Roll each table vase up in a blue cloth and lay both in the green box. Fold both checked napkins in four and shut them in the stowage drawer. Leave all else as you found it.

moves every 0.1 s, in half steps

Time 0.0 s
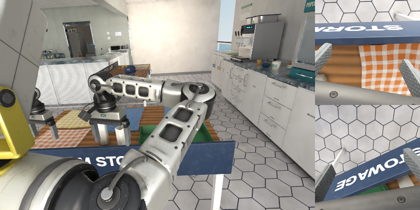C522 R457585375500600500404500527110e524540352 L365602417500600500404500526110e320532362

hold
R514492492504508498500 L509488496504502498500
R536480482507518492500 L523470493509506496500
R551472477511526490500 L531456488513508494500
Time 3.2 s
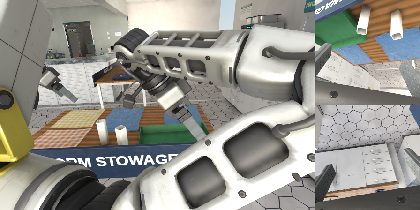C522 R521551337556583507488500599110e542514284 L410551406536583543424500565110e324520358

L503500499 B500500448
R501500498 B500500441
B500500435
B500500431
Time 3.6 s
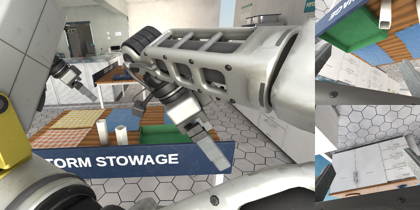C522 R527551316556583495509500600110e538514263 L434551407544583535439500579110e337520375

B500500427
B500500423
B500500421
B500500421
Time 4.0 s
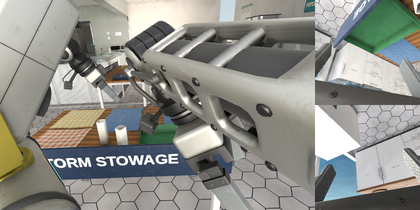C522 R530551292553583482533500595110e528514238 L460551402551583523459500591110e359520394

L500500500 B500500421
B500500422
B500500425
B500500429
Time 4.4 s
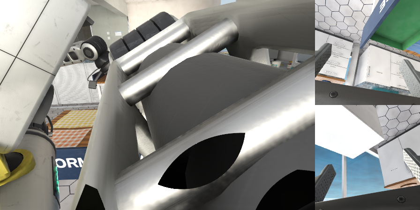C522 R526551267547583470554500584110e511514215 L485551391555583510482500598110e384520407

B500500433
B500500439
B500500445
B500500452
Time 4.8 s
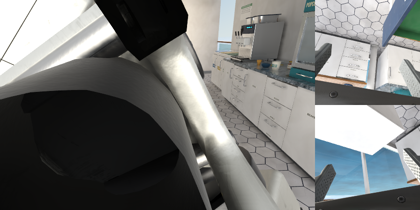C522 R519551250541583461569500573110e495514201 L502551379556583500500500600110e407520413

B500500460
L499500502 B500500468
B500500477
R501500503 B500500486
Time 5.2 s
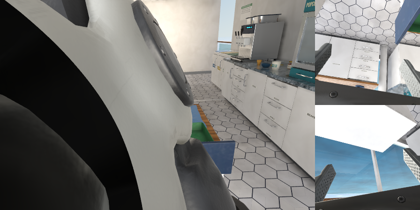C522 R515551242537583458575500566110e484514194 L509551372556583495509500600110e419520415

L499500502
hold
hold
hold
hold
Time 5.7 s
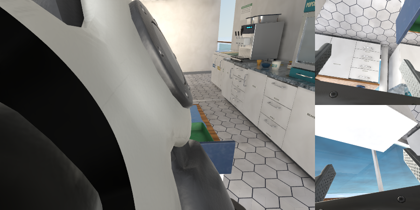C522 R515551242537583458575500566110e484514194 L509551372556583495510500600110e420520415

B501500503
B502500510
B504500519
B506500529
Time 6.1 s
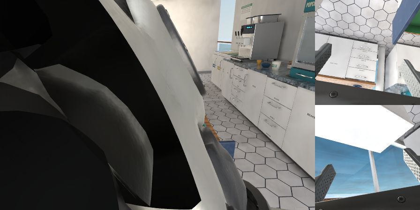C522 R518551246539583459572500569110e488514196 L507551375556583497506500600110e417520415

R502500501 L499500502 B508500539
B510501547
R501500503 B512501554
B513501561
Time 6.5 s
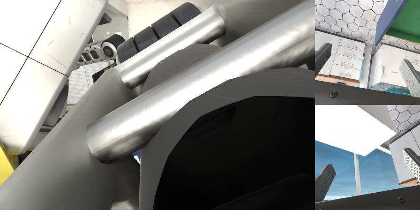C522 R529551262545583466561500579110e505513207 L498551388556583506490500600110e404520414

B514501567
L499500502 B515501572
B516501576
B516501578
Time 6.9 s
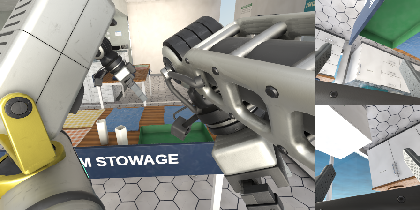C522 R540551289551583477541500591110e529513229 L481551405553583518468500595110e385521409

B517501579
B517501579
B516501577
B515501574
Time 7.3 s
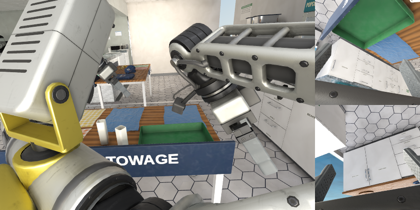C522 R545551319555583489518500598110e548513258 L460551417548583530446500584110e365521398

B515501571
B514501566
B513501560
B511501553
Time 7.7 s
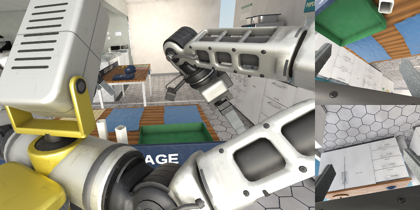C522 R544551344556583501499500600110e559513286 L441551424541583539431500572110e351521385

L501500498 B510500546
B508500537
R501500498 B506500528
B504500519
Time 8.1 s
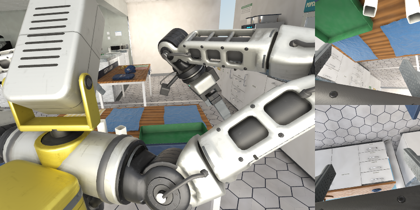C522 R541551357556583506488500599110e563513303 L430551425536583543423500564110e345520377

B502500509
R501500498 L503500499
hold
hold
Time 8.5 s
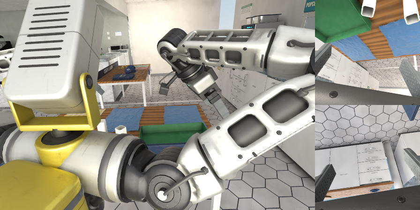C522 R541551358556583507487500599110e563514305 L430551425536583544423500564110e344520376

hold
L492524509500486500500
L484548519503472499500
L482556522503468499500
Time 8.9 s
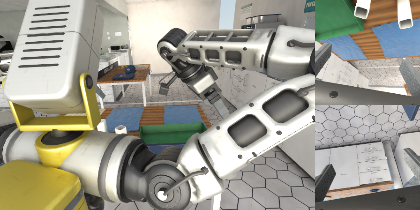C522 R541551358556583507487500599110e563514305 L428558428530582549415499553110e344520376

L482554522503468499500
L482556522503468499500
L481556519504468498500
L481556519503468499500
